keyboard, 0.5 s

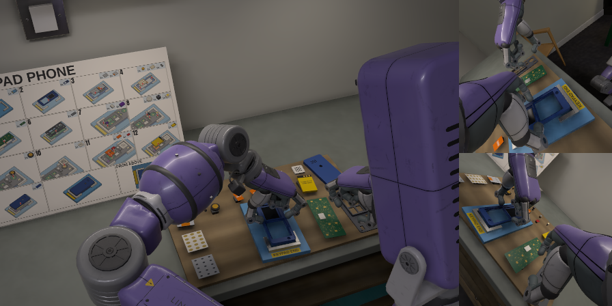R 241 716 685, 0 100 -1, -65 0 76, 26, tips 16 19 107, 16 75 108, 6 44 75, -10 40 66. L 91 733 684, -3 100 -6, -96 -4 -26, 28, tips 17 -18 107, 16 -77 108, 6 -44 63, -10 -42 56. Base. Camera 761, 0 63 78, 100 0 0

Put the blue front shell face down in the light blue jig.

R> x1 L> f4 s1 x15
